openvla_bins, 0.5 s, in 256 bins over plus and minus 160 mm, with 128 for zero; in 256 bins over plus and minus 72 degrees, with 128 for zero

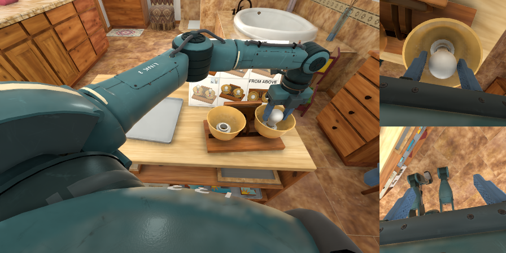R 333 106 210, 0 66 75, 79 46 -40, 110. L 303 -36 539, 1 66 76, 100 -4 2, 57. Base. Head 38 49. Camera 512, 0 -66 -75

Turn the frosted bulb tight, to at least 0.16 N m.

128 128 128 128 128 128 255 128 127 128 127 59 49 133 128 128 128 128 128
